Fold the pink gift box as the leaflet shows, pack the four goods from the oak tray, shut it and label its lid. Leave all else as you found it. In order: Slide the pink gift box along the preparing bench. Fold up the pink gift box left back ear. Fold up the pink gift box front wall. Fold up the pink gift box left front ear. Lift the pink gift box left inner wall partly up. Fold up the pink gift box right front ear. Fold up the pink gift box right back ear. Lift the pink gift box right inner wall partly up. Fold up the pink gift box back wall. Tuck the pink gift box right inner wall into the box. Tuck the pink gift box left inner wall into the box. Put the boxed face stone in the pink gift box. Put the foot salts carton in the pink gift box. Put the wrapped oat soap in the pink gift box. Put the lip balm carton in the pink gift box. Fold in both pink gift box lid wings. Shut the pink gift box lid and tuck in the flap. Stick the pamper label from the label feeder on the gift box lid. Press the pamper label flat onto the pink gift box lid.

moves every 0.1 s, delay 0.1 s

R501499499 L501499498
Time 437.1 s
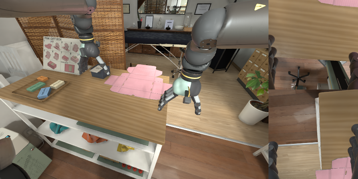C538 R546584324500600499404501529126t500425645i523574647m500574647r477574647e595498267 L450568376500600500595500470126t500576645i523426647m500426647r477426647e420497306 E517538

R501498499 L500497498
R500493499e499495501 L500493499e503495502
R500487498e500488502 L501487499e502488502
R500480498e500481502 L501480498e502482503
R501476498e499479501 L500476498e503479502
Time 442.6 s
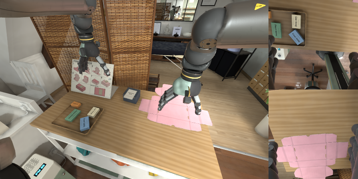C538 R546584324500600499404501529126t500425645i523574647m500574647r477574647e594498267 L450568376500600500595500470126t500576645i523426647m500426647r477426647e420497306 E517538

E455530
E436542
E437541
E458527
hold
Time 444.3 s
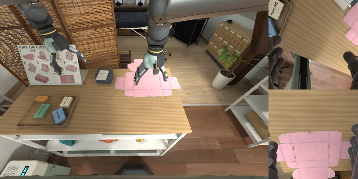C549 R521593346501600500400501497126t500425645i523574647m500574647r477574647e579500299 L422584363515599498585488551107t500564645i523439647m500439647r477439647e395506289 E500549

R511524519501498500500 L526530506493466490500t500494500i500511500m500511500r500511500
R511524520 L526529505492466490500t500494500i500511500m500511500r500511500
R512525520501498500500 L525527505490465489500t500492500i500511500m500511500r500511500
R511525520502498500500e496515510 L523524504489465489500t500492499i500511500m500511500r500511500
R511525520502498500500e497519511 L522522503488464488500t500491499i500512500m500512500r500512500
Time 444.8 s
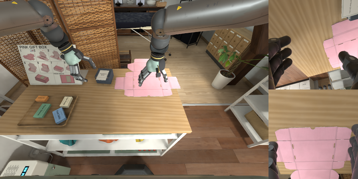C549 R527606357501600501400501493126t500425645i523574647m500574647r477574647e579509306 L437601367534594500535487593083t500555646i523455647m500455647r477455647e388523295 E500549

R511524519501498500500e499525513 L521519503486463488500t500490500i500512500m500512500r500512500
R512525519501498500500 L519518503485463488500t500490500i500511500m500511500r500511500
R512524521501498500500 L517515505484464487500t500490500i500505500m500505500r500505500
R511524520501498500500e496526511 L515514504483464487500t500490500i500504500m500504500r500504500
R511524519501498500500e496528511 L512512504481464487500t500489500
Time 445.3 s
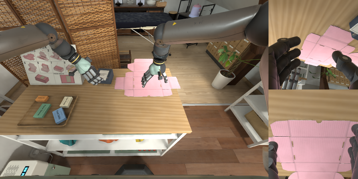C549 R532620369501600502401501489126t500425645i523574647m500574647r477574647e577520311 L448611370553585505469514594055t500543645i523470647m500470647r477470647e381540295 E500549

R512525520502498500500e495528510 L510511504480463486500t500496500i500501500m500501500r500501500
R511524520502498500500e494528509 L508508505479464485500t500492499i500505499m500505499r500505499
R511525520501498500500e490529509 L505508505478464485500t500498500i500501500m500501500r500501500
R511524520501498500500e488528508 L502506505478465484500t500495500
R512524520501498500500e487528507 L500505505477465483500t500491498i500503499m500503499r500503499
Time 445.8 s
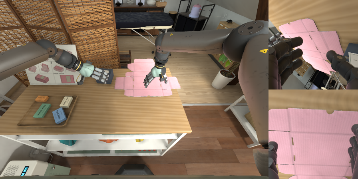C549 R538634380500600504401501486126t500425645i523574647m500574647r477574647e575534316 L452617374567573516429556543041t500533645i523474647m500474647r477474647e376553291 E500549

R512524520502498500500e483529506 L496503506476465483500t500497500i500499500m500499500r500499500
R511523518502498499500e480530505 L495502505477468483500
R507514510e485524503 L496501503486480489500
R503503502 L500499500496493496500
R502500498
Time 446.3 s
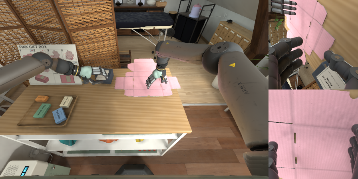C549 R543646390500600505402501482126t500425645i523574647m500574647r477574647e569547319 L451619377573562529442579478038t500529645i523473647m500473647r477473647e372563284 E500549

L502499498500500500500
L501499499
hold
hold
R501498497
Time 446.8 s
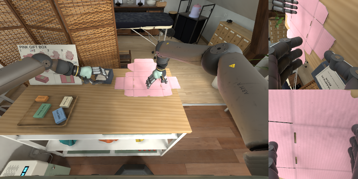C549 R543646390500600506402501482126t500425645i523574647m500574647r477574647e569548319 L451619377573561529443579477039t500529645i523473647m500473647r477473647e371563284 E500549

L502498498
hold
hold
hold
R501513497499500501500
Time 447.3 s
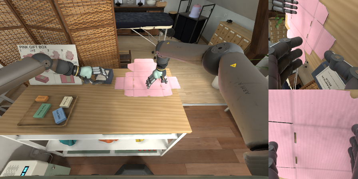C549 R543645390500600506402501482126t500425645i523574647m500574647r477574647e569547319 L451619377573561529443579477039t500529645i523473647m500473647r477473647e371563284 E500549

R501524496
R501523497
R501515498
R501507498
hold
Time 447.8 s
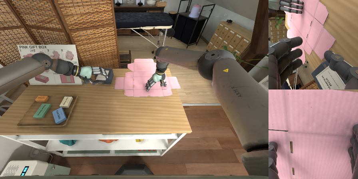C549 R543654390499600505402499482126t500425645i523575646m500574646r477574647e568553320 L451619377573561529443579477039t500529645i523473647m500473647r477473647e371563284 E500549

hold
Ri500498501
R500505495
R500505483
R499506469i500498501 L501499499
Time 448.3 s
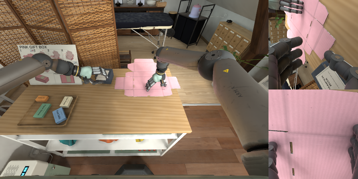C549 R543654389498600505402499483126t500424645i523575646m500574646r477574647e568553320 L451619377573561529443579477039t500529645i523473647m500473647r477473647e372563284 E500549

R499505461i500496502
R500505460m500499501
R500505461m500498501e524494494
R498505462t500502501i500493503e519494495
R496505461
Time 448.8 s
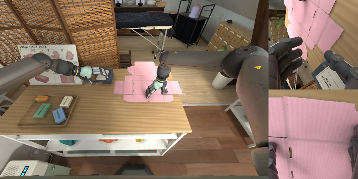C549 R541654370498600505401499483126t500423644i523577646m500575647r477574647e587548316 L451619377573561529443579477039t500529645i523473647m500473647r477473647e371563284 E500549

R494505461i500492503
R490505459
R486505460t500503501i500492503
R484505460
R483505461500500499500e497501501
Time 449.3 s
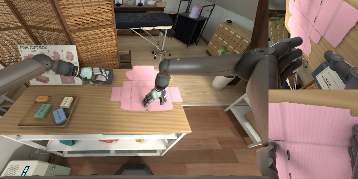C549 R536655353498600505401499483126t500423645i523575646m500574647r477574647e593548313 L451620377573561529443579477039t500529645i523473647m500473647r477473647e371563284 E500549

R482505461t500503501i500493502m500499500
R482505462
R482505463500499498500t500504502i500493502
R482504462
R482504462i500493503
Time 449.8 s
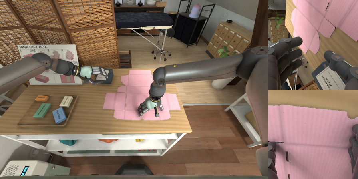C549 R526653335498600505401499483126t500423644i523574646m500573647r477574647e592547314 L451618377573561529443579477039t500529645i523473647m500473647r477473647e371563284 E500549

R482505462t500504502i500494503m500501500
R482505463e480505507
R484505464e477503508
R491505476
R497505489i500495502
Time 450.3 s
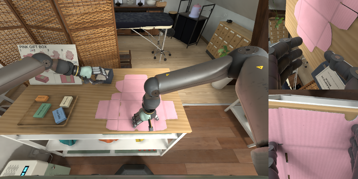C549 R516655317498600505401499483126t500425645i523573647m500574647r477574647e584550317 L451620377573561529443579477039t500529645i523473647m500473647r477473647e372563284 E500549

hold
hold
R503493509500498498500
R505482522500497498500i500496501
R507482540500496499500t500501500i500499500
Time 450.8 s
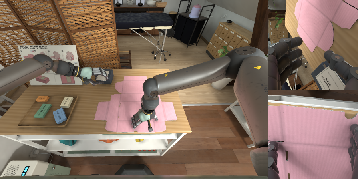C549 R517652320499600504402500481126t500426646i523570648m500574647r477574647e584549317 L451620377573561529443579477039t500529645i523473647m500473647r477473647e372563284 E500549

R509491551500495499500t500498499i500504499
R510495558500494499500i500505498e494494501
R510496558499494500500e489494502
R510496558499494500500
R509496557500494500500
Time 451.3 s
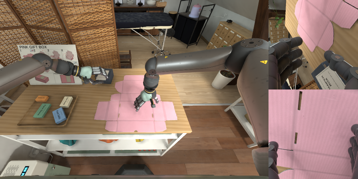C549 R521647348499600502404500472126t500425645i523573647m500574647r477574647e583543316 L451619377573561529443579477039t500529645i523473647m500473647r477473647e371563284 E500549

R510497558500494499500
R510497556499494499500
R509497552499495500500
R509498547500495500500e454507504
R508497537501496499500
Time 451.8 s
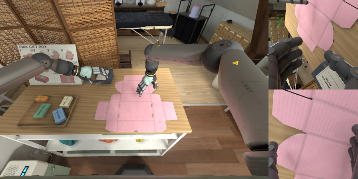C549 R525646377499600499408499462126t500425645i523574646m500574647r477574647e568545319 L451619377573561529443579477039t500529645i523473647m500473647r477473647e371563284 E500549

R504496518
R502499503501500500500
hold
R502499498
hold
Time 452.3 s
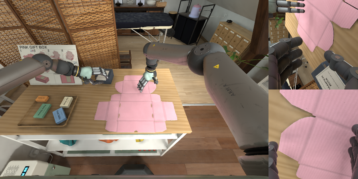C549 R526646385500600500409500459126t500425645i523574646m500574647r477574647e557547320 L451619377573561529443579477039t500529645i523473647m500473647r477473647e371563284 E500549

hold
B492500500
B477501501
B461501501
B453501501
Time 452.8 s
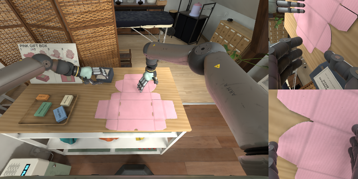C550 R526647383500600499409499459126t500425645i523574646m500574647r477574647e557547319 L451620375573562529443579477039t500529645i523473647m500473647r477473647e371563282 E500549

B453501500
B463501500
B479501500
hold
hold
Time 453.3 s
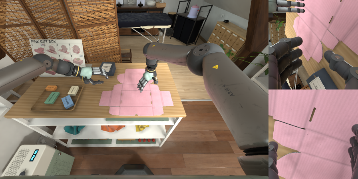C549 R526645387500600500409500459126t500425645i523574646m500574647r477574647e557548323 L451619379573561530443579478039t500529645i523473647m500473647r477473647e372563287 E500549

hold
hold
hold
hold
hold
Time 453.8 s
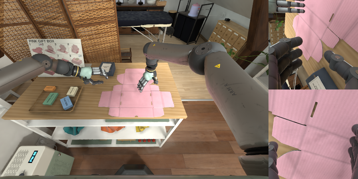C549 R526646385500600500409500459126t500425645i523574646m500574647r477574647e558547320 L451619377573561529443579477039t500529645i523473647m500473647r477473647e371563284 E500549

hold
hold
hold
R502511495 L507518505
R504523493 L512539513
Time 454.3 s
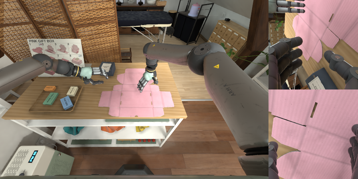C549 R526646385500600500409500459126t500425645i523574646m500574647r477574647e557547319 L451620377573561529443579477039t500529645i523473647m500473647r477473647e372563284 E500549

R503526496 L515551517500501500500
R502519500e492520499 L514546518
R501509498e495514500 L509528509
R501507497501501499500
Ri500499501 L500499500
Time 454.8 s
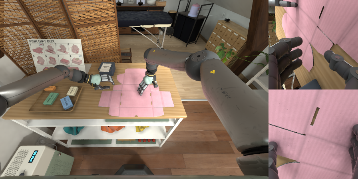C549 R527654385499600500409499459126t500424645i523575646m500575646r477575646e557554320 L457641385574561528443579478039t500529645i523473647m500473647r477473647e381573293 E500549

hold
R501507496r500499501
R500507489500500499500i500498501m500498501r500498501
R499507481
R498507476
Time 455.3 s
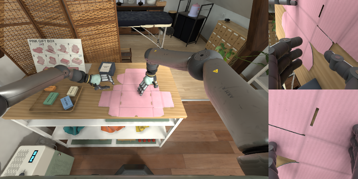C549 R527654383498600500409499460126t500423645i523575646m500574647r477574647e559553320 L457641385574561529443579478039t500529645i523473647m500473647r477473647e382573293 E500549

R499507476i500498501
R500507483500499498500
hold
R501507494t500502501
Rt500503501i500497501
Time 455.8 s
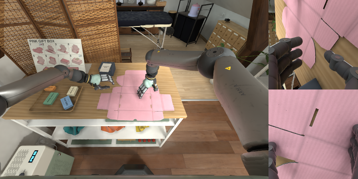C549 R526654377498600500408499460126t500423644i523575646m500574647r477574647e567551320 L457640385574561529443579478039t500529645i523473647m500473647r477473647e381573293 E500549

Rm500498500 L501501500
R501508494 L502511502500502501500
R501509494 L502522504
R502510495t500504502 L502522503500502500500
L501515500
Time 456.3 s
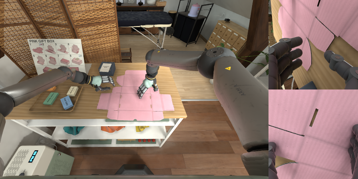C549 R526654377498600500408498460126t500423644i523575646m500574646r477574647e567551320 L457648386574562527442579479039t500529645i523473647m500473647r477473647e385575296 E500549

R501510494t500505502i500496502m500498501r500499500 L500507499500500500500
hold
Rt500505502 L501500500
Lt500502500
Ri500495502m500498502
Rt500506503 L501502499t500503500
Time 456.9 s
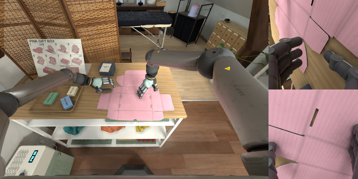C549 R526654377498600500408499460126t500423644i523575646m500575646r477574646e566551320 L457650387574562527442579479038t500528645i523473647m500473647r477473647e386576296 E500549

L501504499
Ri500495502m500497501 Lt500504501
hold
Ri500494502 Lt500506502
Rt500507503 Lt500507502
L503502500t500508502
Rr500500501 L508501500
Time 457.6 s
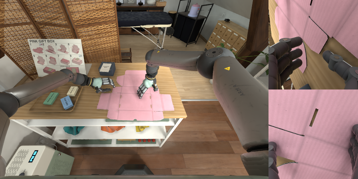C549 R526654377498600500408499460126t500423645i523575646m500574647r477574646e566551320 L457650387574562527442579479036t500526644i523473647m500473647r477473647e386577297 E500549

L514499499t500509502
L516500499
Rt500508503 L513500499
L509497498
R501511495i500494503m500497501 L509493498
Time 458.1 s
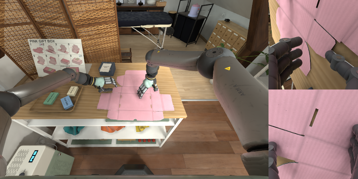C549 R526654377499600501408499460126t500424645i523575646m500574647r477574647e567551320 L461649387574562527442578479042t500532645i523473647m500473647r477473647e387577298 E500549

L510490498
Ri500493503r500499500 L511487498t500499500e501493503
L512485499t500494500
Rr500499499 L515485499t500491499
L518485498t500488499
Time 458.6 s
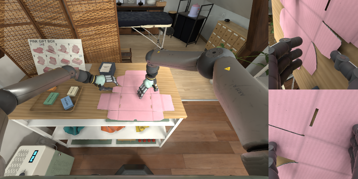C549 R527655377499600500408499460126t500424645i523574647m500574647r477574647e567552320 L463643387573563527441578479051t500541646i523473647m500473647r477473647e386573298 E500549

Rt500508503i500493502m500497501 L519485498t500485498
L509490499t500484498
Rt500509503 L495499499t500484498
Rr500501500 L484511501t500488498
Rm500498501 L479521501t500497500
